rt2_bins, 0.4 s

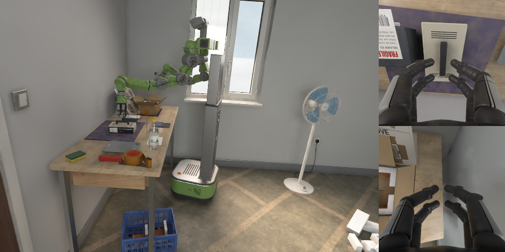R 587 -299 240, 51 -11 -86, 24 -94 26, 9, tips 18 -13 147, 18 12 147, -18 13 147, -18 -13 147. L 501 564 146, 0 0 -100, -34 94 0, 31, tips 18 24 146, 18 -23 147, -18 -23 147, -18 23 147. Base. Camera -420 2036 657, 24 -92 -33, -96 -27 6

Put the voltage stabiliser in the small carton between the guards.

0 128 128 128 128 128 128 235 128 128 128 128 128 128 128 128 128 128 128 128 128 130 116 128 128 128 183 128 128 128 128 128 128 128 128 128 128 128 128 128 128 128
